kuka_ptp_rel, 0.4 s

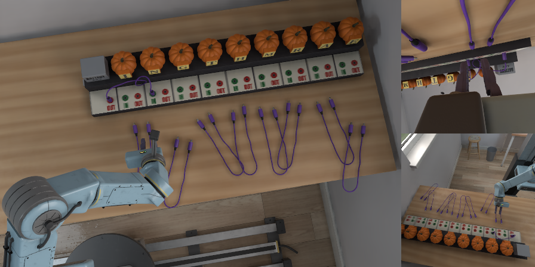R joints 23 50 -37 113 92 70 23, 506 -358 58, 74 0 -67, 1 100 1, 22. Torso joints 530. Base. Camera 330 -474 1200, 15 -3 -99, -17 -99 0

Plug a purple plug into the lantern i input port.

PTP_REL {A1 0.04, A2 0.43, A3 0.20, A4 0.00, A5 0.45, A6 0.08, A7 -0.45}
